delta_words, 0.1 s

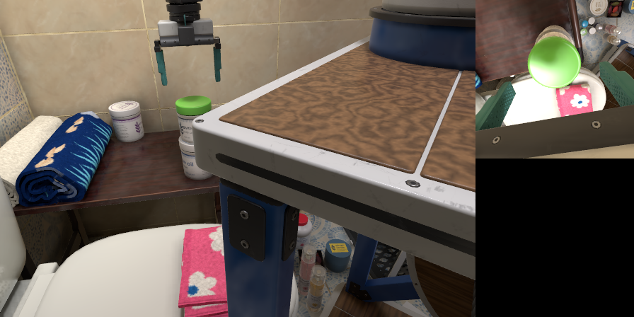R -112 190 701, 0 100 0, 99 0 14, 110. Camera 902, -1 50 86, 100 3 0

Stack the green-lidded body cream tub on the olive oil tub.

done
